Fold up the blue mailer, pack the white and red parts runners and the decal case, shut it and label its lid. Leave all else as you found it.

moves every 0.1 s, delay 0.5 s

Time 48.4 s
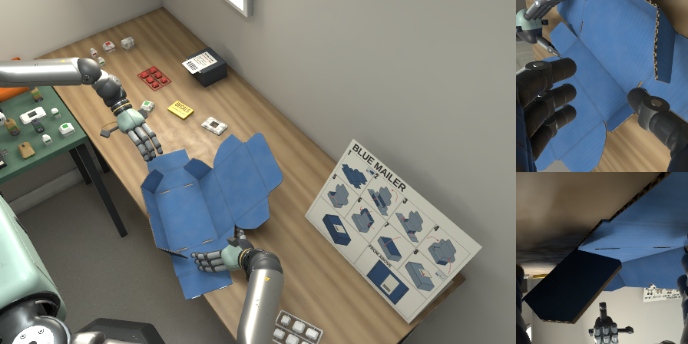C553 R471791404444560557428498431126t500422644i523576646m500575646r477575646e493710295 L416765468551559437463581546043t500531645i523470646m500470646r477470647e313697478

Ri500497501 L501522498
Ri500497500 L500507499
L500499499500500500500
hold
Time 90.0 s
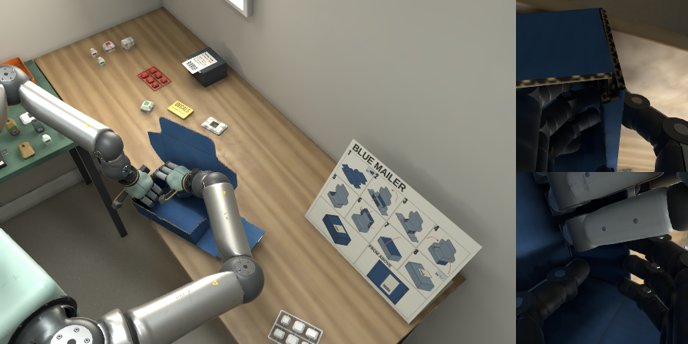C553 R428782455436560549453420536029t500480645i523525647m500526648r477519646e490724347 L415792448517595526424497564006t500514645i523487645m500491645r477492645e345689460

R499512498i500485497
R499513498m500483495
Ri500485496m500483495
R500514498i500484496m500482494
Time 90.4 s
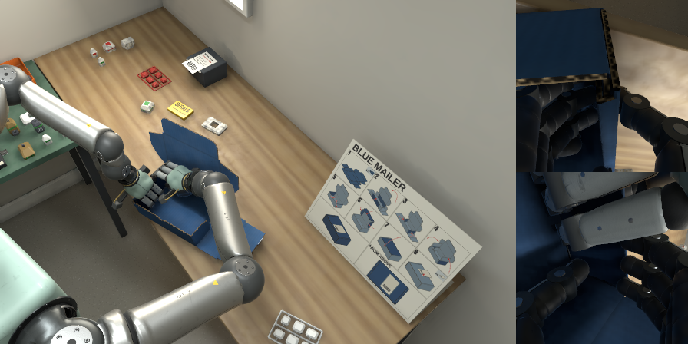C553 R428782455436559549453420536026t500480645i523523647m500523647r477519646e490724347 L415792448517595526424497564006t500514645i523487645m500490645r477491645e346689460

hold
Rm500481494
Ri500483496
Rm500480493
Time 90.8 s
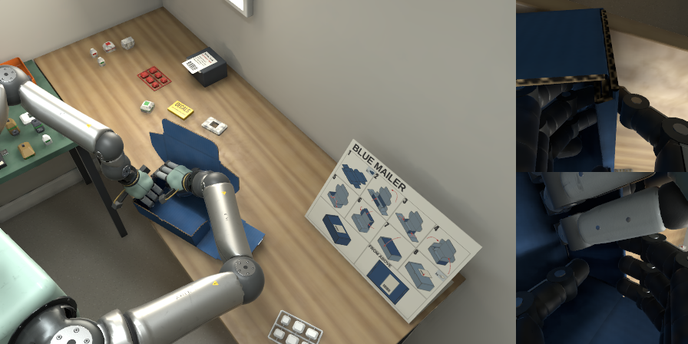C553 R428781455436559549453419535025t500480645i523521647m500522647r477519646e490724347 L415792448517595526424497565006t500514645i523487645m500490646r477491645e346689460

Ri500483495
R500511497i500483495m500480493 Lt500492497i500505499m500505498r500502499
R501501497i500483495 L499500499499501499500t500481491i500510497m500510496r500507497
R501491496t500499500r500502501 L499500499498501498500t500472483i500516493m500516492r500513494
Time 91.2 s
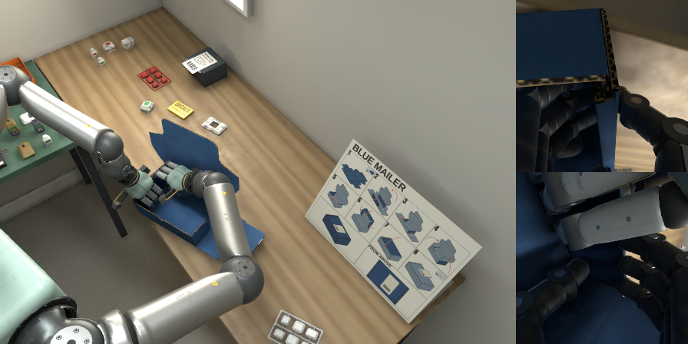C553 R428781455436559549453419535025t500480645i523521647m500522647r477519646e490724347 L415792448518595526424497565006t500514645i523487645m500490646r477491645e346689460

R503487494i500488496m500485494 L499499500498501499500t500472483i500518492m500517491r500513494
R510484488499500498500t500498500i500496498m500500499r500502500 L499499499499501499500i500519492m500519491r500514494
R522481477499499498500t500495500i500514503m500517504r500505500 Lt500473484i500518492
R531481466499498498500t500499500i500513504m500516505r500501500
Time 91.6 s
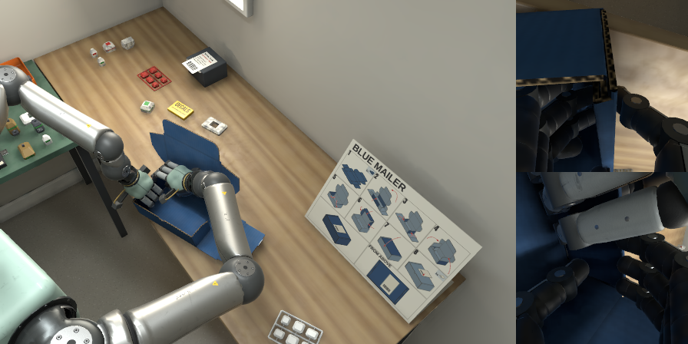C553 R428781455436559549453419535023t500480645i523520647m500520647r477518646e490724347 L415792448518595526424497565006t500514645i523487645m500490646r477491645e346689460

R536481461499498498500t500497500i500515503m500515504r500503500
R537482461498498498500t500499500i500508501m500507502r500501500e519481466
R537482462498498498500t500496500i500508500m500507501r500504500e517479467
R535484463498498499500t500498500i500503500m500503500r500502500 L499499500
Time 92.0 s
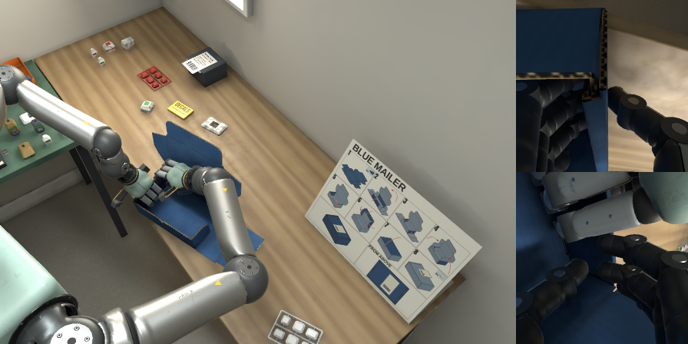C553 R430777453438562548451421538007t500479645i523506643m500504641r477520647e493721345 L415792449520595523424500566003t500511643i523488645m500490645r477492645e343690460

R537488464498498499500t500495500i500505500m500505500r500504500
R539493465499498498500t500498500i500502500m500502500r500502500
R541498466499499498500t500495500i500505500m500505500r500505500
R542504467t500493500i500507500m500507500r500507500
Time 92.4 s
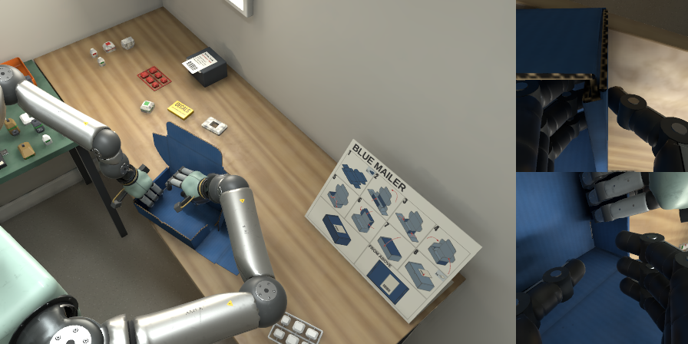C553 R445769437439565546448424538028t500476645i523521646m500521646r477523647e502714330 L415792448520595523425500566003t500511644i523488645m500490645r477492645e342690460

R542506468498499499500t500491500i500509500m500509500r500509500
R542508469498499498500e502490483
R542509470499500498500
R539513472499500498500
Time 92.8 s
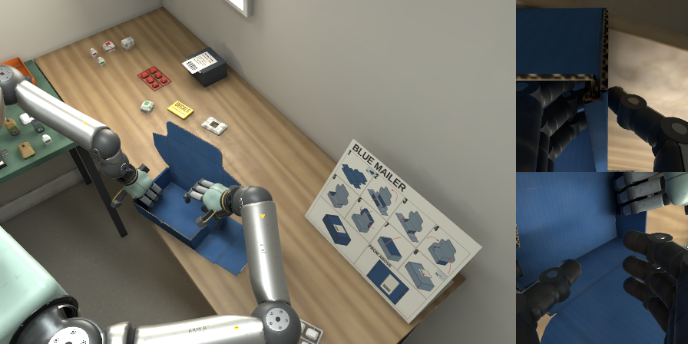C553 R461764422439567543445426538036t500472645i523526646m500526646r477526647e507708314 L415792448520595523425500566003t500511644i523488645m500491645r477492645e342690460

R530519478
R519525485499500499500
R511530491
R506529494
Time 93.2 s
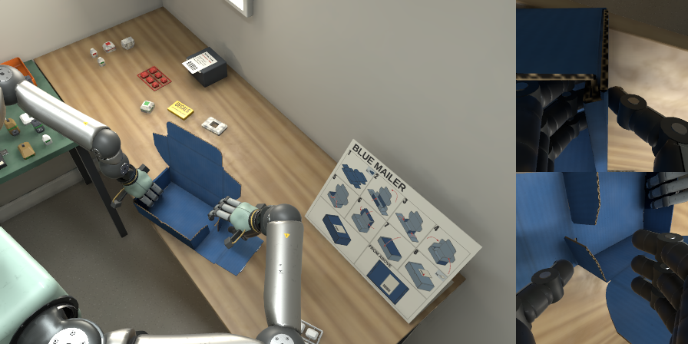C553 R479766407441569541443428539051t500465645i523534646m500534647r477534647e508705303 L415792448520595523425500566003t500511644i523488645m500491645r477492645e342690460

R502516497
R500504499
hold
Lm500519491r500513495
